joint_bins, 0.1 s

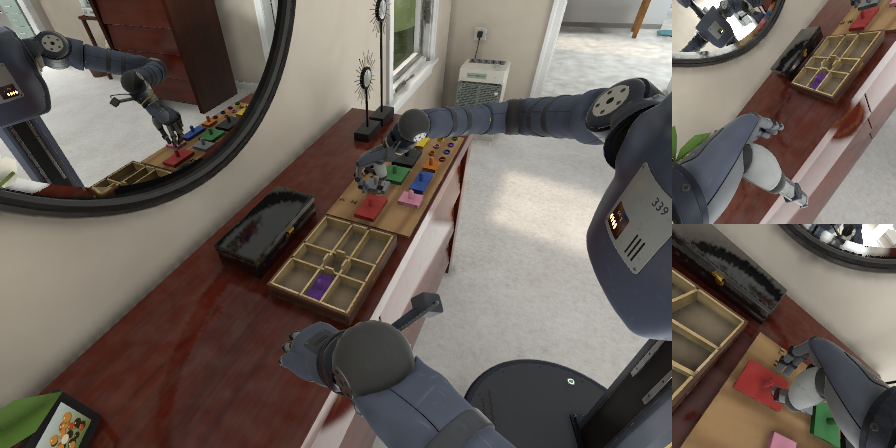R joints 36 60 -36 111 39 -80 54, 548 -357 862, 0 1 -100, 95 -31 0, 22, tips 15 29 124, 24 65 126, 6 65 125, -10 40 66, -21 39 60. L joints 101 63 -101 109 -90 51 -173, 539 226 951, 0 0 -100, -77 64 0, 96, tips 15 12 123, 21 -106 124, 4 -106 125, -13 -107 122, -28 -104 102. Torso joints 629. Base. Camera 443 475 1461, 19 -73 -65, -98 -18 -9

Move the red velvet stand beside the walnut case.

125 127 127 126 125 131 129 57 128 128 128 128 128 128 128 128 128 128 128 128 128 128 128 128 128 128 128 128 128 128 255 128 128 128 128 128 128 128 128 128 128 128 128 128 128 128 128 128 128 128
